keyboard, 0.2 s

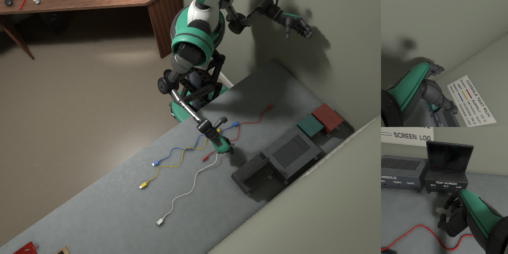R 141 1411 463, 48 86 18, 35 -1 -94, 6, tips 18 32 107, 18 60 108, 6 45 63, -10 43 56, -22 42 51. L 453 1029 879, 20 12 -97, -97 -11 -22, 96, tips 15 12 123, 21 -106 124, 4 -106 125, -13 -107 122, -28 -104 102. Base. Camera 1465, -5 92 38, 100 6 0

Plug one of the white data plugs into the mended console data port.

R> d17 r9 w12 i1 e12 l1 x6 thumb 0 2 -1 index 1 -2 -1
